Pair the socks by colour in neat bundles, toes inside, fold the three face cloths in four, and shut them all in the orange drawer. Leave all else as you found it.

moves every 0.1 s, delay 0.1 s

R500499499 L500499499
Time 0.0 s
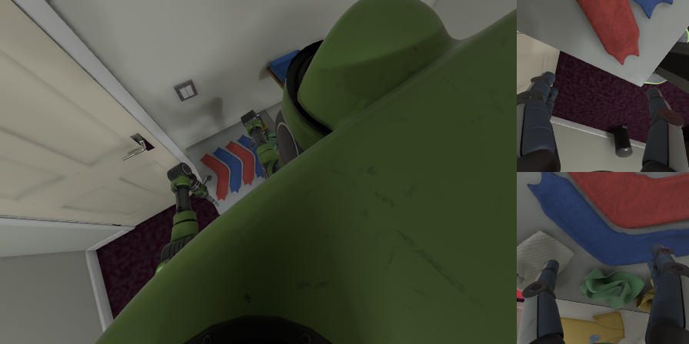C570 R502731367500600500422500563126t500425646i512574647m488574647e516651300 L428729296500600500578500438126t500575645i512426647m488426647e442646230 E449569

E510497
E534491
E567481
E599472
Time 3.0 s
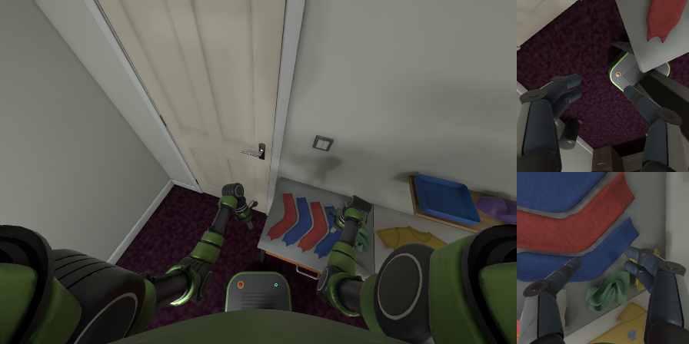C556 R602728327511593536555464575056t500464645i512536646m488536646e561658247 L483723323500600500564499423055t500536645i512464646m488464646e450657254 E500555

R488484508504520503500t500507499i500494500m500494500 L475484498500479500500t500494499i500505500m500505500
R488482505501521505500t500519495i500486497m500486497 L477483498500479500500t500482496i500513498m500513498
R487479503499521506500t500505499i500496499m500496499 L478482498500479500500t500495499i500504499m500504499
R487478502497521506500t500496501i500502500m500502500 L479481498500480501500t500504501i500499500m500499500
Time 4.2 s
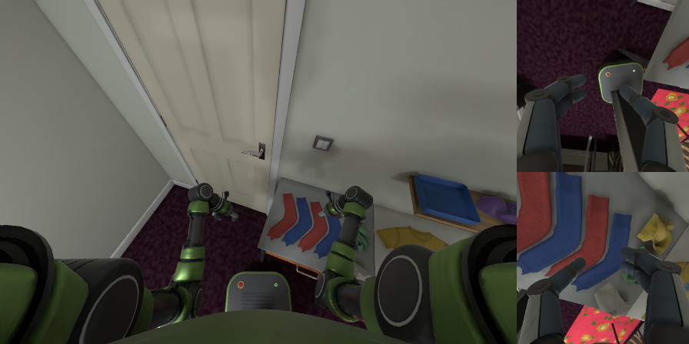C556 R591709330516596521595479523050t500466645i512533646m488533646e560658246 L462706322501600500598499480049t500534646i512467647m488467647e447658240 E500555

R487477500497521507500 L480480497500480500500
R487477500497522507500 L480480497500479501500
R487477501497522507500 L479480497500479501500
R487477500497521506500 L479480498500479500500
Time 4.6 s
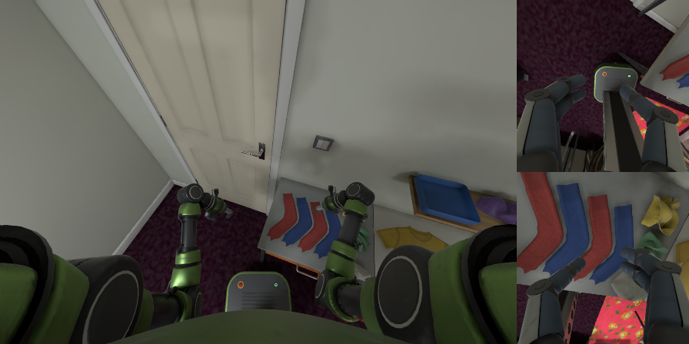C556 R587702330514598514599486499050t500466645i512533646m488533646e560658246 L456700322500600500600500503049t500534646i512467647m488467647e447658237 E500555

R487477500497521506500 L479480498500480500500
R487477500497521506500 L480480498500480500500
R488478500496521507500 L479480497500480500500
R488478500497521507500 L480480497500480500500
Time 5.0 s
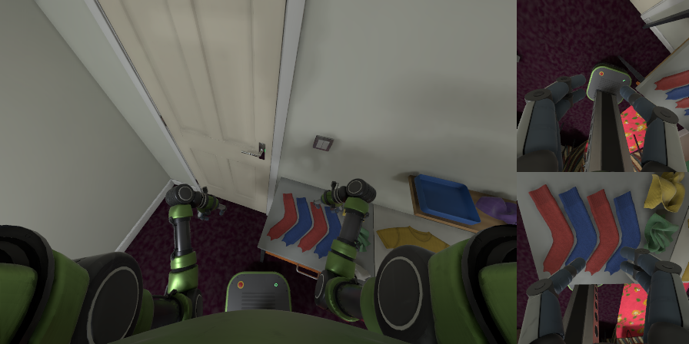C556 R582693331509599507596493473050t500466645i512533646m488533646e560658246 L448693321501600500596499528049t500534646i512467647m488467647e448658234 E500555

R488478500497521506500 L480480498500480500500
R489479500497521506500 L481481498500480501500
R489481500497520506500 L482483498500481501500
R491483500498516505500 L485486498500485500500
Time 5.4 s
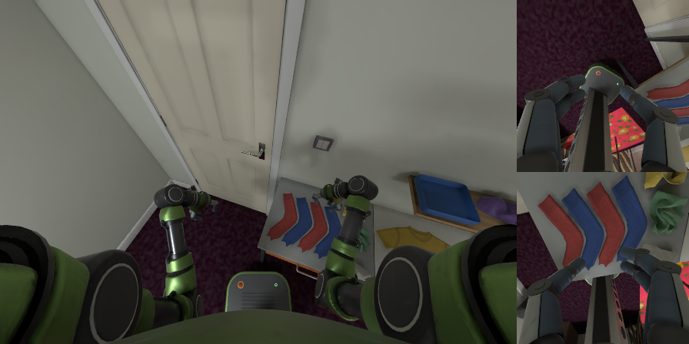C556 R579687331503600502588498452050t500466645i512533646m488533646e560658246 L442687321500600500587500549049t500534646i512467647m488467647e449658234 E500555

R493486500499511503500 L488489498500489500500
R495491499499506502500 L493493498
hold
L498498499
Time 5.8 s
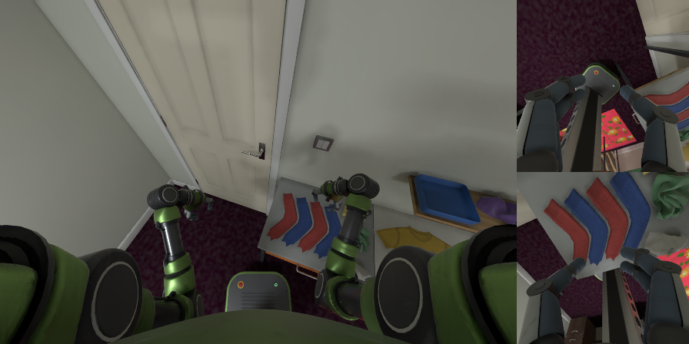C556 R577684331500600500583500444050t500466645i512533646m488533646e560658246 L439684321501600500582500557049t500534646i512467647m488467647e449658234 E500555

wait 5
R500499498 L500499498
hold
hold
hold
B500499499
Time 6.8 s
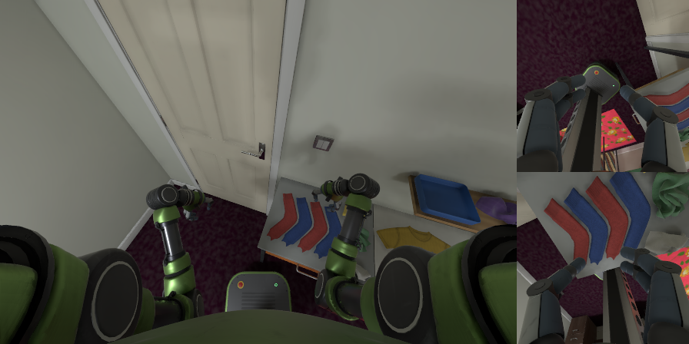C556 R577683331500600500582500443050t500466645i512533646m488533646e560658246 L439684321500600500582500557049t500534646i512467647m488467647e449658234 E500555

B501493491
B503481475
B504468459
R508502500 B505458446
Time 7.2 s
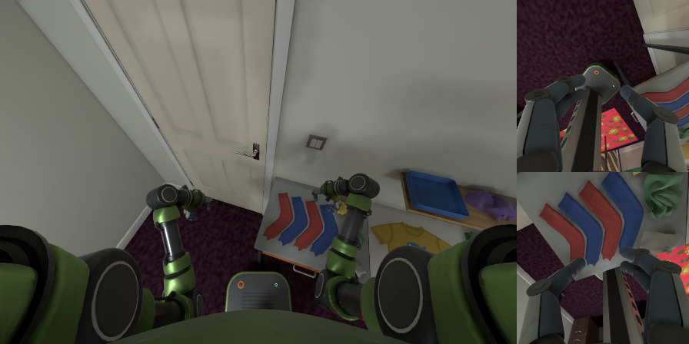C555 R583682336501600500580499440050t500466645i512533646m488533646e565657253 L445683331501600500584499554049t500534646i512467647m488467647e454657244 E500555

B505452438
B505449435
B504452438
B504459446
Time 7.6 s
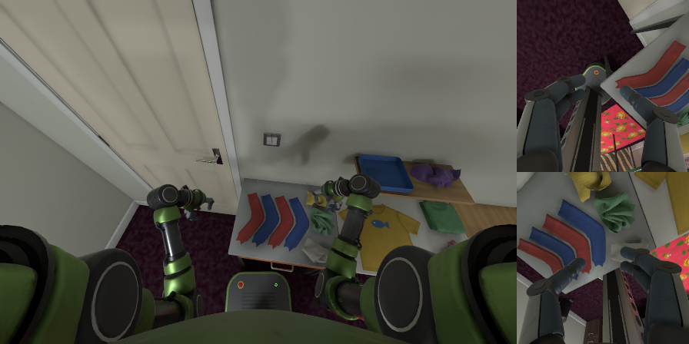C555 R586682331499600500580500440050t500466645i512533646m488533646e564656247 L448681327500600500584500554049t500534646i512467647m488467647e453656239 E500555

B503469458
B502481474
hold
hold
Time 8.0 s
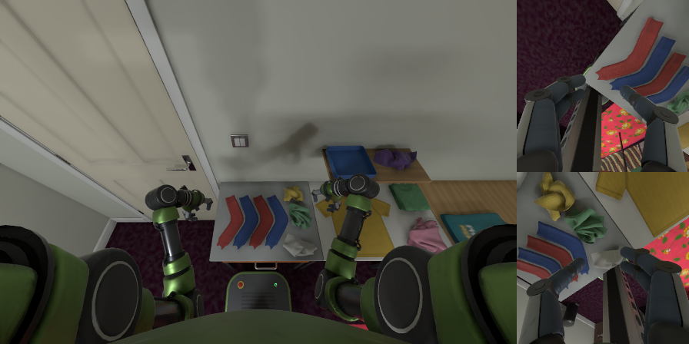C555 R575680334499600500582501443050t500466645i512533646m488533646e557655249 L438680324500600500582500557049t500534646i512467647m488467647e447655237 E500555

hold
hold
hold
hold
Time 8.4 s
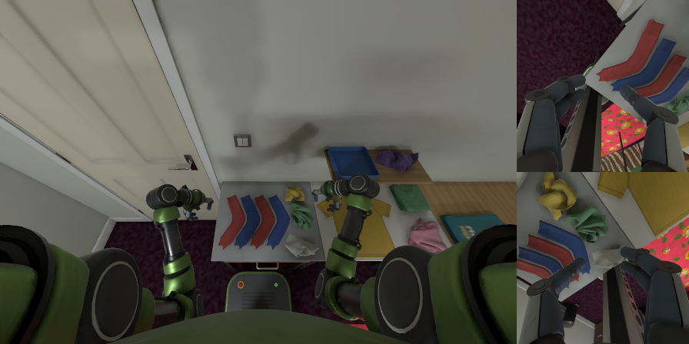C556 R574685331500600500580500441050t500466645i512533646m488533646e555660248 L436686326501600500584500554049t500534646i512467647m488467647e444660239 E500555

hold
hold
hold
hold
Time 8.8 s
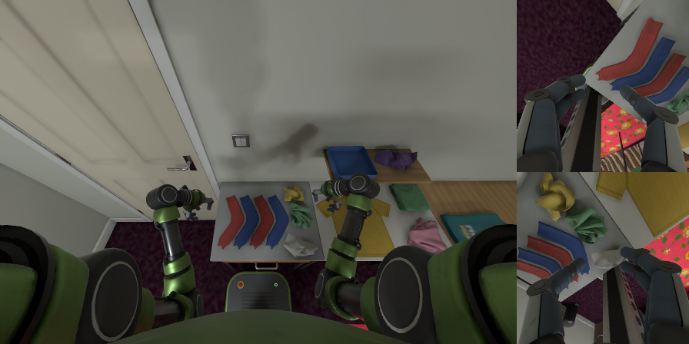C555 R576683334500600500582500442050t500466645i512533646m488533646e558657250 L438683326500600500583500556049t500534646i512467647m488467647e447657239 E500555

hold
hold
hold
hold
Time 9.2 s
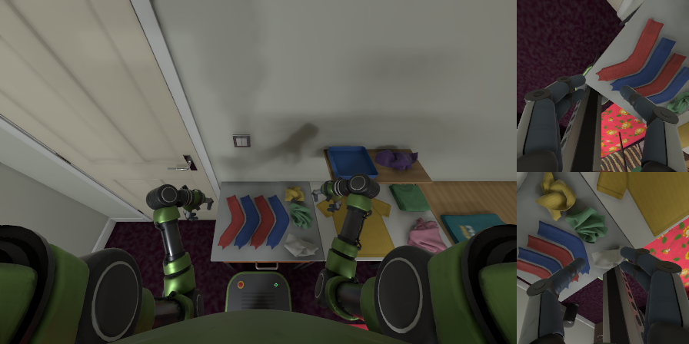C556 R573685331500600500580500441050t500466645i512533646m488533646e554660248 L436686326500600500584500554049t500534646i512467647m488467647e443660239 E500555

R500502499 L500501499
R500506499e500507500 L500506499e500507500
R499513499e500514501 L499514499e500514500
R500521499e500522500 L500522499e500522500
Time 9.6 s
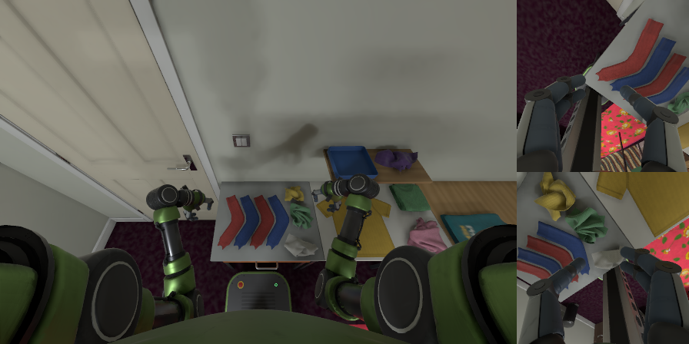C556 R573687331500600500580500441050t500466645i512533646m488533646e553662248 L435687326500600500584500554049t500534646i512467647m488467647e443662238 E500555

R500527499e500526500 L500528499e500526499
R500532499e499528499 L500532499e500528498
R500531499e500528499 L500531499e500528499
R500529499e500528500 L500529499e500528500
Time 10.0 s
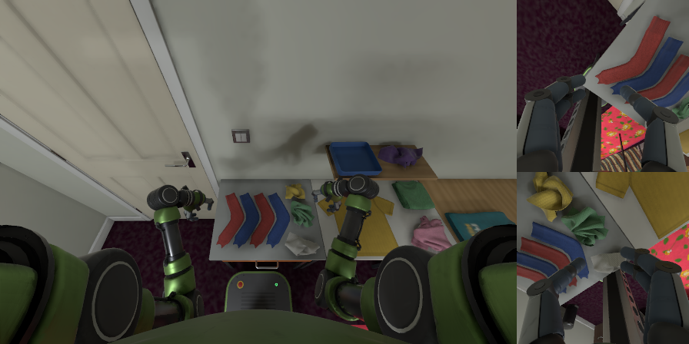C555 R571682331500600500582500443050t500466645i512533646m488533646e554654246 L433682321500600500582500557049t500534646i512467647m488467647e444654233 E500555

R500527499e500528500 L500527499e500528500
R500527499e500528500 L500527499e500528500
R500527499e500528500 L500527499e500528500
R500527499e500528500 L500527499e500528500
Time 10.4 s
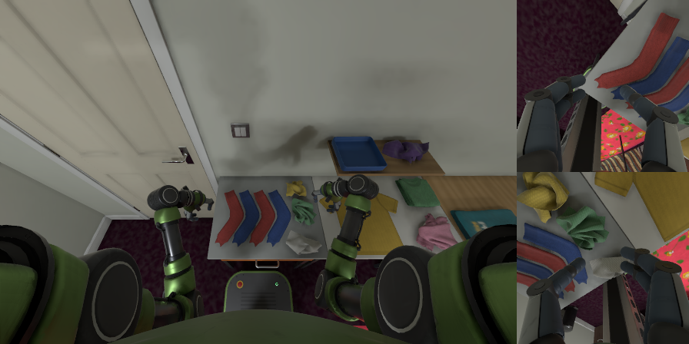C555 R575687333500600500582500443050t500466645i512533646m488533646e557660249 L437687324500600500582500557049t500534646i512467647m488467647e447660236 E500555

R500527499e500528500 L500527499e500528500
R500528499e500528500 L500528499e500528500
R500527499e500528501 L499527499e500528501
R500527499e500528500 L499527499e500528500
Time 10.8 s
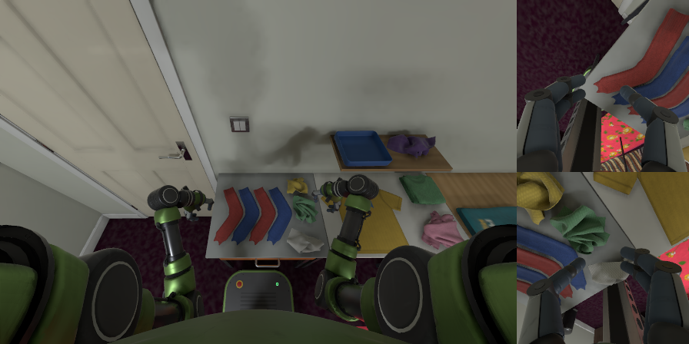C555 R573686334500600500582500443050t500466645i512533646m488533646e556659250 L435687325500600500582500557049t500534646i512467647m488467647e446659237 E500555

R500526499e500528501 L500526499e500528501
R500526499e500528501 L500526499e500528501
R500523499e501528502 L500523499e499528502
R500517499e501524502 L500517499e499524502
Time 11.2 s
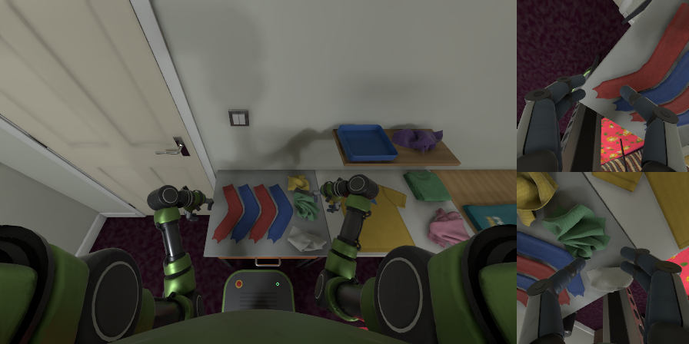C555 R578688339500600500583500444050t500466645i512533646m488533646e562660254 L441688327500600500582500558049t500534646i512467647m488467647e452660240 E500555

Re501515502 L500510499e499516502
R499504499
hold
hold
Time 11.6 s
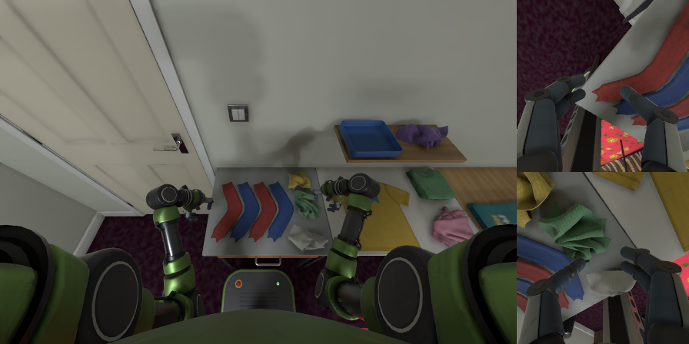C556 R573684333500600500583500444050t500466645i512533646m488533646e556659249 L435685322500600500582500558049t500534646i512467647m488467647e446659235 E500555

hold
hold
R493501503500499500500t500501500 L506502497500501500500t500499500i500501500m500501500
R484501508500497500500t500509498i500494499m500494499 L514503495500503500500t500491498i500507499m500507499
R473502513500494500500t500503500i500497500m500497500 L523505493500507500500t500496500i500503500m500503500
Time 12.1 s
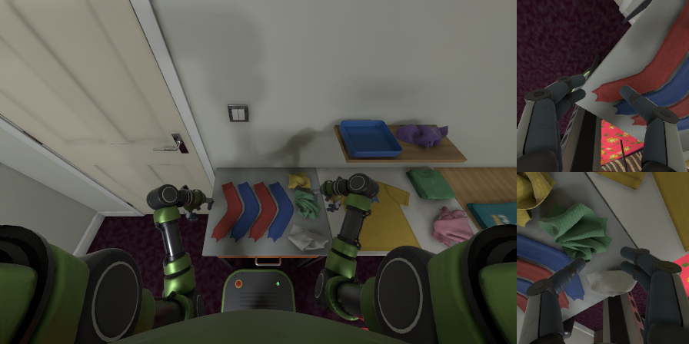C555 R571685334500600500583500445048t500468645i512532646m488532646e556659249 L437685322500600500582500557046t500532645i512469647m488469647e446659234 E500555

R465503517500492500500t500508498i500494499m500494499 L530507492500510500500t500492498i500507499m500507499
R458504521500490500500t500518495i500485497m500485497 L536508491500512500500t500482495i500514497m500514497
R454504524500489500500t500503500i500498500m500498500 L540509490500512500500t500501500i500501500m500501500
R451504525501489500500t500495502i500502501m500502501 L543509488500513499500t500505502i500497501m500497501
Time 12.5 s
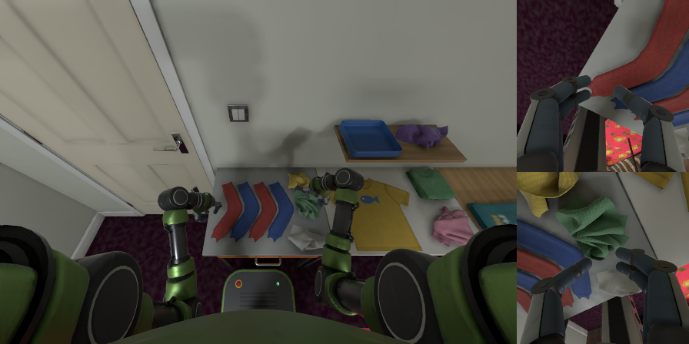C555 R558686341501600499589499453023t500482642i512521645m488521645e556659253 L447688319500600500588501547022t500518642i512479645m488479645e445659231 E500555

R450504525501489501500 L544510488501513499500
R449504525501489501500 L544510488501513499500
R449504525500489501500 L544510488500513500500
R449504525500489501500 L544510488500513500500t500501500
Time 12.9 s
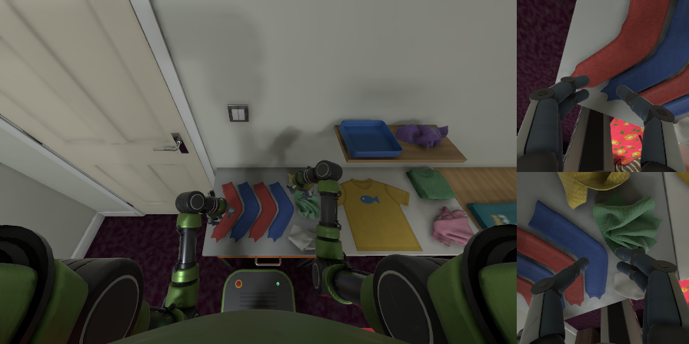C556 R544687348500600500593500463039t500471645i512528646m488528646e555658259 L460691316500600500594500535038t500528646i512473647m488473647e444658227 E500555

R449504526500489501500 L544510488500514499500
R449505526501488501500 L544510488500514499500
R450507525501488500500 L543511488500513499500
R452512523501488500500 L541513490500512499500
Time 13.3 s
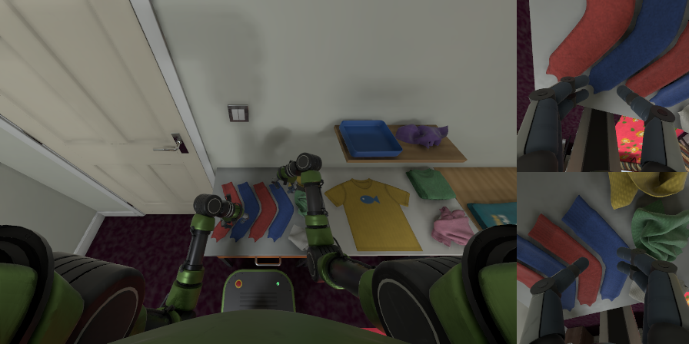C556 R526689358500600500597500477040t500471645i512528646m488528646e551655271 L476694312499600500598501518039t500529646i512472647m488472647e440658227 E500555

R455518520500489500500 L539517491500511499500
R458525518500489501500 L535520492500509499500
R462531516501489501500 L532523493500507499500
R466534514501489501500 L528524494500506500500
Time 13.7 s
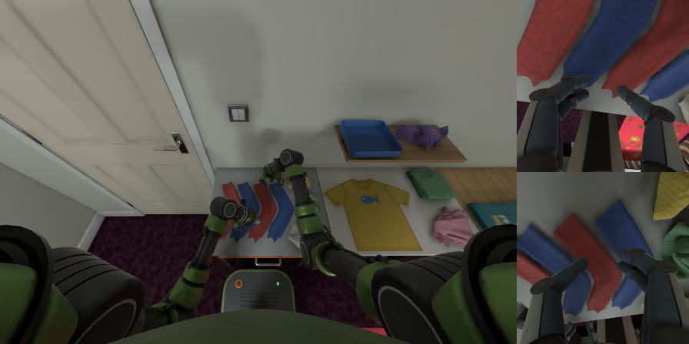C556 R513695363500600499599499488040t500471645i512528646m488528646e548653277 L487700310500600500600500508039t500529646i512472647m488472647e439658229 E500555

R470534511501490501500 L525524495500505500500
R475530509501492500500 L521520496500504500500
R481524507501494500500 L517516497500503499500
R488515503500496500500 L511510498
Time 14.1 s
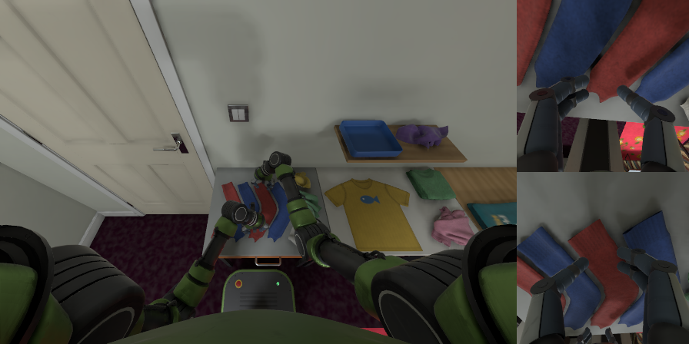C556 R503707368500600500600500500040t500471645i512528646m488528646e543649284 L495708309499600500600501502039t500529646i512472647m488472647e438659232 E500555

R494507501
hold
hold
hold
hold
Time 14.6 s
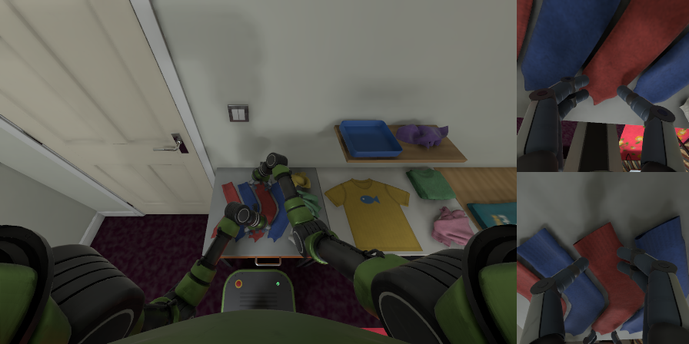C556 R501709368500600500600500502040t500471645i512528646m488528646e542649285 L497709309500600500600500502039t500529646i512472647m488472647e438659233 E500555

R500500499 L500501499
R500501499 L500502499
L500503499
R500501499 L500503499
R500501499 L500503499
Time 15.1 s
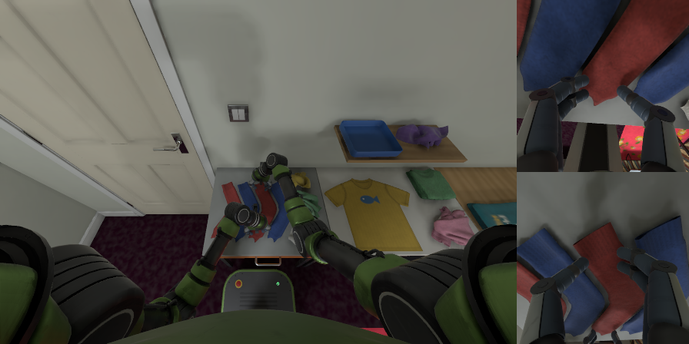C556 R501709368500600500600500502040t500471645i512528646m488528646e542649285 L497710309500600500600500502039t500529646i512472647m488472647e438659233 E500555

R500501499 L500503499
R500502500 L500503499
R500502500 L500503499
R500502499 L500503499
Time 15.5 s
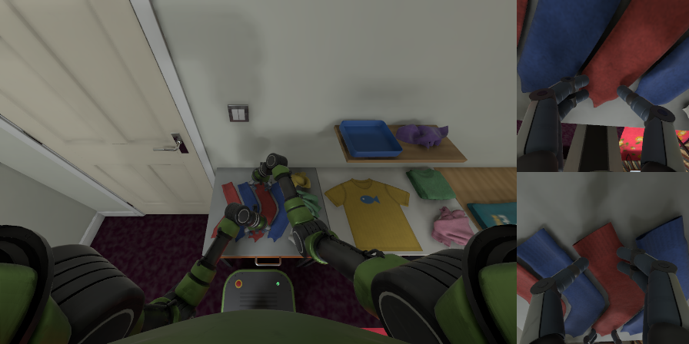C556 R501710368500600500600500502040t500471645i512528646m488528646e542649285 L497711309500600500600500502039t500529646i512472647m488472647e438659232 E500555

R500502499 L500503499
R500503499 L500503499
R500503499
hold
